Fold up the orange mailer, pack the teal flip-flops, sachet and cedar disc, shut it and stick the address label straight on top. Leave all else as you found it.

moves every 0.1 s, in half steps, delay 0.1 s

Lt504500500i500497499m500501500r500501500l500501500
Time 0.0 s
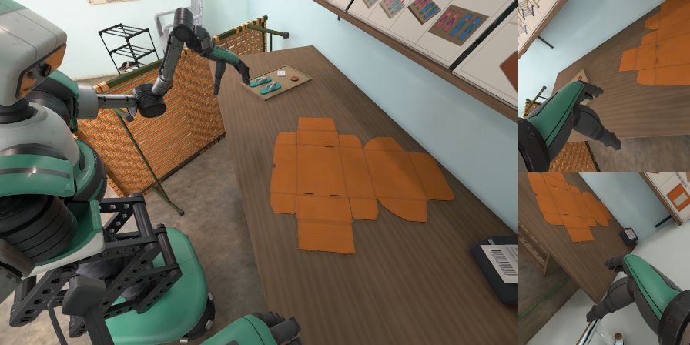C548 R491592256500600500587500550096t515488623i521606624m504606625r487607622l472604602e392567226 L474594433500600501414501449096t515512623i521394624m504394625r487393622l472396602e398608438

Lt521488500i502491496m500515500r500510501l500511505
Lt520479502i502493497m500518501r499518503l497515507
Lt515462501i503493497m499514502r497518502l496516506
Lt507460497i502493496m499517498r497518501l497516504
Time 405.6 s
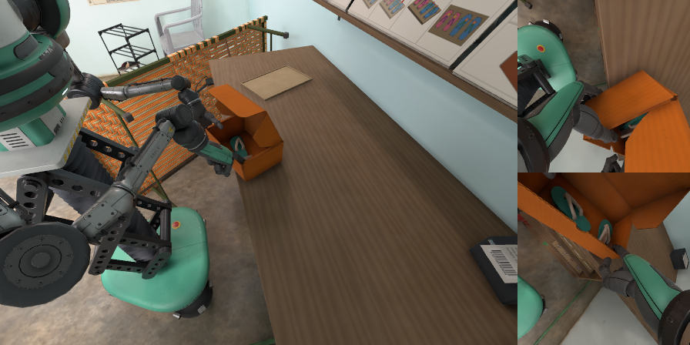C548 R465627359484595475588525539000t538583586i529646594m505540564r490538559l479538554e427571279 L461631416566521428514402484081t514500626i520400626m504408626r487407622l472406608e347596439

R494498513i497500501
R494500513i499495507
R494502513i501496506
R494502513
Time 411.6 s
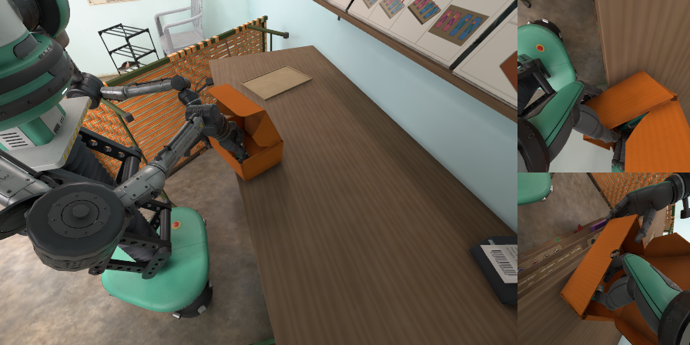C548 R483628383562579493464536586024t515528624i523566625m507567625r490540566l478539560e438565289 L461631416566520428513402485080t515500626i520401626m504408626r487407622l472406608e347596438

R507518498495504509500
R507518498495504509500
R503510500496502504500
hold
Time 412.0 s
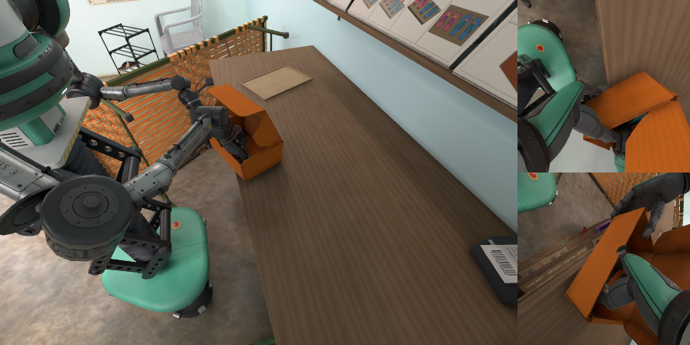C548 R485632383556582489464537585024t515528624i523566625m507567625r490540566l478539560e439566292 L461631416566520428513402485080t515500626i520401626m504408626r487407622l472406608e347596438

hold
Rt500502500i500497500m500498500
Rt500504500i500495500m500496500
Ri500495500m500495500
Rt500504500i500495500m500495500
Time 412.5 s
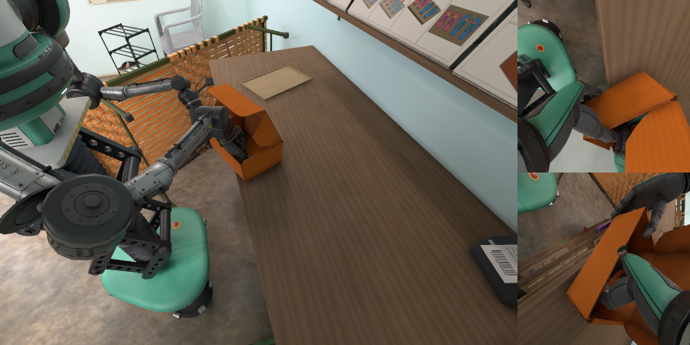C548 R485632383557582488464538585020t515529624i523564625m507565625r490540566l478539560e439566293 L461631416566520428513402485080t515500626i520401626m504408626r487407622l472406608e347596439

Ri500495500m500495500
Rt499503500i500495500m500495500
Rt499503500i500495500m500495500
Rt500504500i500494500m500495500
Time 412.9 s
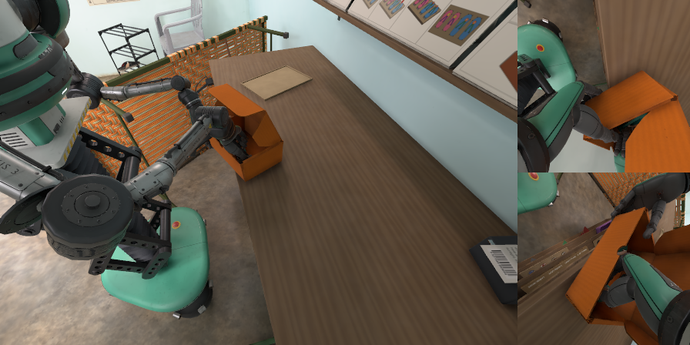C548 R485632383556582488464538585010t515533624i524557626m507558625r490540566l478539560e439566293 L461631416566520428513402485080t515500626i520401626m504408626r487407622l472406608e347596438

Rt500499500i500494500m499500500
R500500500t500503499i500499499m500499499
Rt501508497i499498498m500497498r500501498l501500498
Rt502513496i499498498m500495498r500500497
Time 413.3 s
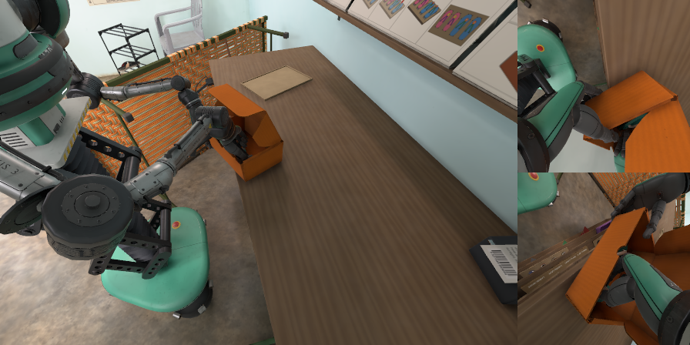C548 R485632382556582488464538585006t515533624i524552626m506556625r490540566l478539560e439566293 L461631416566521428513402484080t515500626i520401626m504408626r487407622l472406608e347596438

Rt501511497i499496498r500500497l501500497
Ri499495498m499495498r500500497
R497500506r500500497l500500498
R495500512r500500497l500500498
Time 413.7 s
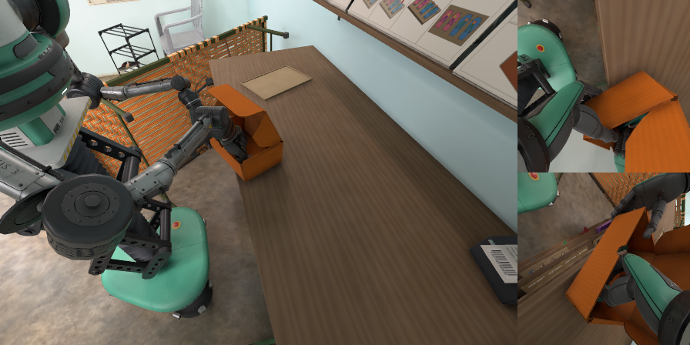C548 R485632383557582488464538585004t515536624i524554625m506556625r490540562l479539557e439566293 L461631416566521428513402484080t515500626i520401626m504408626r487407622l472406608e347596439

R492502515r500500497l500500498
R492500517
R492500517r500501498l500501498
R495500517501498499500
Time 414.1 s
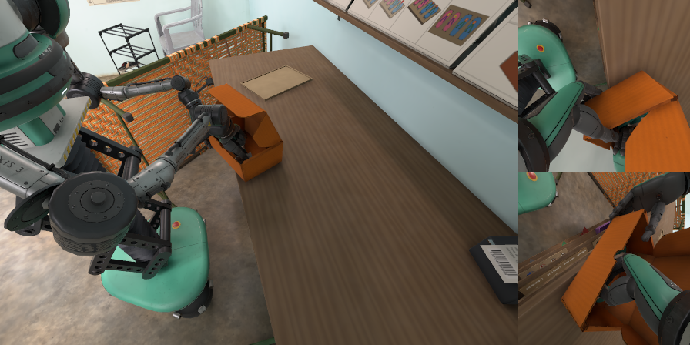C548 R483632385556582488464538585004t515536624i524554625m506555625r491540559l479539554e440567295 L461631416566521428513402484080t515500626i520401626m504408626r487407622l472406608e347596439

R495500517501498496500
R495500517503498494500r499501498l500501498
R497500516
R496500513503498497500
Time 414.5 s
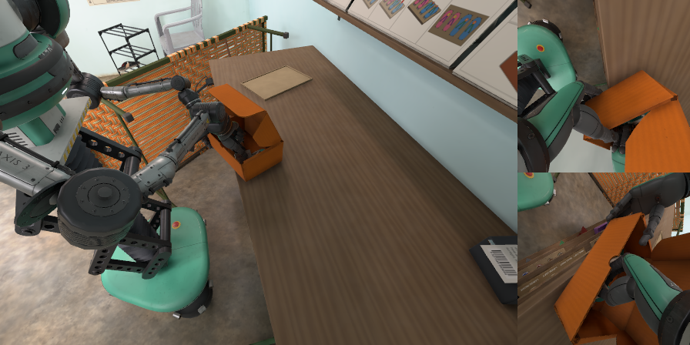C548 R483632389559580489464538585004t515536624i524553625m506555625r490541557l479541552e440568297 L461631416566521428513402484081t515500626i520401626m504408626r487407622l472406608e347596439

R498500509r500502499l500501499
hold
hold
R500498500
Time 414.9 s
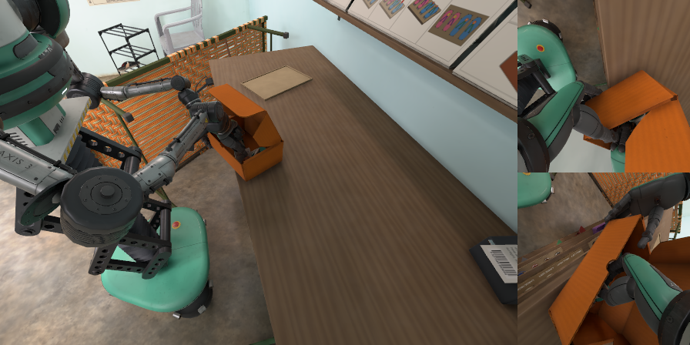C548 R482632391560580491463537585004t515536624i524553625m506555625r490543556l478542551e440568298 L461631416566521428513402484081t515500626i520401626m504408626r487407622l472406608e347596439

Rt501507498i499497499m500496498
Rt500502499i500499499m500499499
Rt500499500i500501500m500501500
Rt500499500i500501500m500501500
